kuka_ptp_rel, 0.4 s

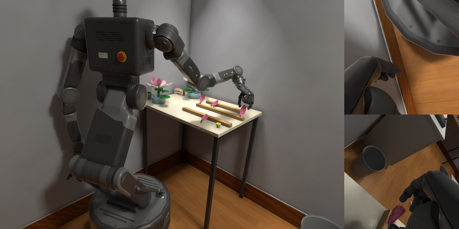R joints 41 18 30 55 -46 -98 66, 405 -596 841, -21 8 -97, -37 -93 0, 25, tips 15 19 124, 15 75 125, 6 43 74, -10 40 66, -22 39 59. L joints -24 13 -29 32 -13 -13 43, -154 288 416, -67 10 -73, -74 -3 67, 96, tips 15 12 123, 21 -106 124, 4 -106 125, -13 -107 122, -28 -104 102. Torso joints 353. Base. Camera -910 -615 1256, 87 33 -36, 37 -93 3

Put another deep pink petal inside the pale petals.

R: PTP_REL {A1 0.18, A2 0.14, A3 0.29, A4 -0.66, A5 -0.09, A6 -0.10, A7 0.87}
R: GRIP(25.0)
